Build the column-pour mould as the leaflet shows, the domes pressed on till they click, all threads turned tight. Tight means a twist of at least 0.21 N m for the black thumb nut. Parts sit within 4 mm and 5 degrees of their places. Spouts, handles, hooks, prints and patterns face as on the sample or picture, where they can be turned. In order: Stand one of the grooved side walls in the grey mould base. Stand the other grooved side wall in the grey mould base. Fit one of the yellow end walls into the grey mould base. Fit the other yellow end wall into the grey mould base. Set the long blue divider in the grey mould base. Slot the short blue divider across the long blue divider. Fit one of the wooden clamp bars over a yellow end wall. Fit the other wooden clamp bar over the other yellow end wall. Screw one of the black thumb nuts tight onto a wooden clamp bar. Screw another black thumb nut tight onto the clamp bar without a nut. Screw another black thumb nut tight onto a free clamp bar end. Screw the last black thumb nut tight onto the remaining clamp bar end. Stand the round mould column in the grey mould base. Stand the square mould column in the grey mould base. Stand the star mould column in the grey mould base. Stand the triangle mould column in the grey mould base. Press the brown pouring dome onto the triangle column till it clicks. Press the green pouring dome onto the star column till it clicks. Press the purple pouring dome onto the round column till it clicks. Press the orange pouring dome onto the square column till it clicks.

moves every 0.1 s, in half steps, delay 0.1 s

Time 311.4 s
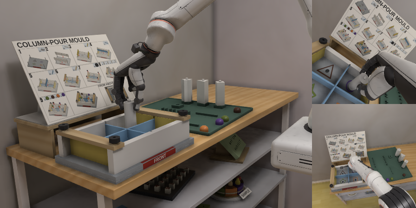C513 R473566546500600500422500562031t522540676i533594678m509591677r485561580l469560572e589450503

R502508503498500504500
R502510503
R504510502
R503508500
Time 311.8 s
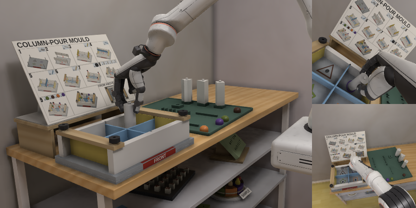C513 R473568547499600499422500562031t522540676i533594678m509591677r485561580l469560572e588451503

R503506500
R503502500
hold
hold
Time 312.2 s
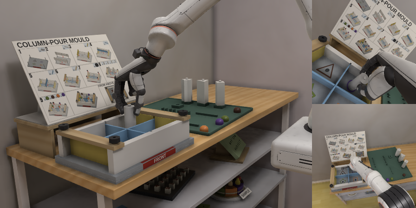C513 R473570547499600499422500562031t522540676i533594678m509591677r485561580l469560572e587451504

R503500500
R503502500
R504504499
R504504499
R502504499
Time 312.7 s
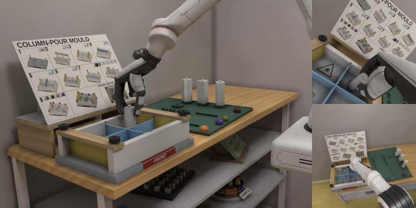C513 R473571547498600499422500562031t522540676i533594678m509591677r485561580l469560572e587451504

R503504500t501521494m500491497
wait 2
R504504499t500511498i499494499m500496499
Rt501500500i500499500m500499500
Rt500499500i500501500m500501500
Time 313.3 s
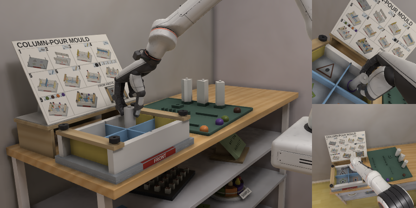C513 R473571547498600499422499562032t522539677i534594678m509591678r485561580l469560572e587451504

Rt500499500i500502500m500502500
Rt500499500i500502500m500503500
Rt500498500i500503500m500503500
Rt500494500i500505500m500507500r500497504l501497503
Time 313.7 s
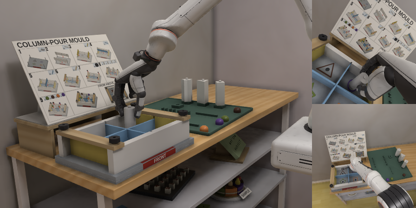C513 R473572547499600499422500562037t522537677i534597678m509594678r485561580l469560572e586451504

Rr501496505l500498504
Rt500497500i500502500m500505500r500498508l501497508
Rr500499505l500500505
R503494500r500500504l501499503
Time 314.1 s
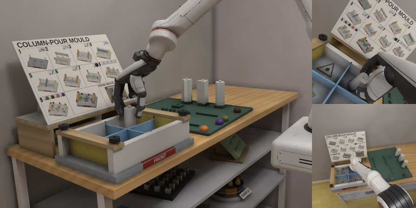C513 R473572547499600499422500562047t522532677i534601678m509600678r486558587l469556579e586451504

R503486500r500500503l500500502
R503474500r500500503l501500502
R507464503r500500503l501500502
R511458509500502500500r500500503l501500502
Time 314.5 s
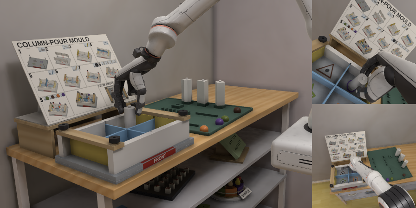C513 R473567547498600499422500562047t522532677i534601678m509600678r486557591l469556582e589450503

R519456521500506500500r500500503l500500502
R532458534500508500500l500499502
R544462545500508500500
R553470558500510500500
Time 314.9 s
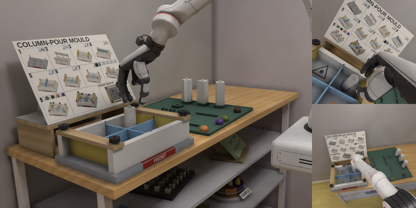C513 R479559553498600499425499566047t522532677i534601678m509600678r486557594l469556584e595448503

R565484571499514498500
R573496578499516498500
R576498583502518499500
R576502583502518499500
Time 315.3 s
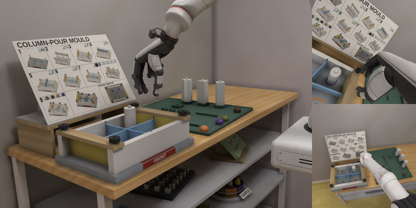C513 R494557570498600499433500574047t522532677i534601678m509600678r486557594l469555584e602446504

R575500584502518499500
R576502583502518499500
R577500585502518499500
R577500585500518497500
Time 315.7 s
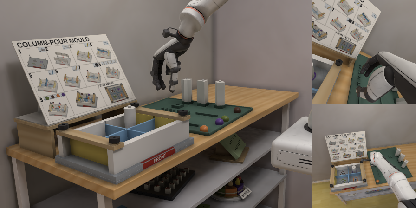C513 R509557588498600499444500583047t522532677i534601678m509600678r486557594l469555584e605445507

R575500584502518496500
R575502584503518498500
R575502584502516499500
R577500585502516499500
